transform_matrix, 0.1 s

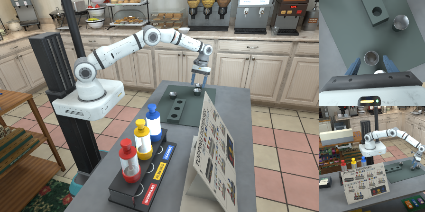R 613 371 84, -11 -33 -94, -96 28 2, 69. Base. Camera 799 -819 690, -31 78 -54, 94 33 -6
matrix: -0.259 -0.960 -0.110 0.613 -0.903 0.281 -0.326 0.371 0.344 0.015 -0.939 0.084; gripper: 0.069
base: 0.000 0.000 0.000

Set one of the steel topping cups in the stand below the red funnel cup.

matrix: -0.257 -0.960 -0.108 0.613 -0.905 0.278 -0.322 0.372 0.340 0.015 -0.940 0.080
